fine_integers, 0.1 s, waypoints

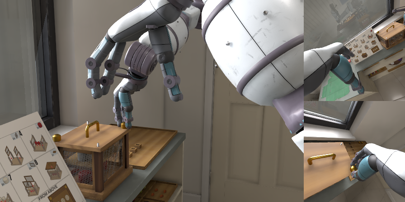R 689 40 187, -2 2 -100, 64 -77 -3, 14, tips 16 41 153, 35 76 155, 8 75 153. L 459 547 410, 0 1 -100, -100 2 0, 119, tips 21 14 152, 30 -130 154, 6 -130 154. Base. Camera 230 1171 543, 30 -93 -23, -95 -31 0
68926,3965,18724,-29242,-10601,218,1412,1631,4105,15262,3457,7608,15500,825,7507,15291,45937,54672,41037,-21927,22440,92,11900,2136,1353,15193,2993,-12959,15360,576,-13010,15448,0,0,0

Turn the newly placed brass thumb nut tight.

68956,3968,18778,-29252,-10580,264,123,1848,4442,15198,3410,7383,15455,822,7445,15274,45945,54621,41036,-21927,22440,90,11900,2135,1353,15193,2993,-12959,15360,576,-13010,15449,-19,14,6
